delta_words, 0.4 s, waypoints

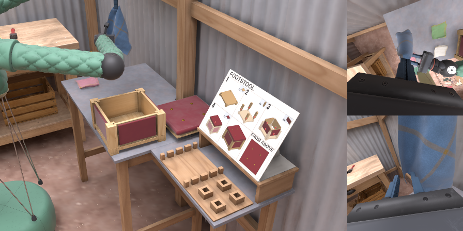R -391 828 2195, -4 25 97, 100 1 4, 30. L -327 654 2225, 0 100 0, -1 0 -100, 2. Base. Camera 1103, 0 53 85, 100 -1 0

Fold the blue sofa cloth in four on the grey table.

R down 1 away 7 tipaway 0 L right 0 tipaway 0 close 1 B500500500
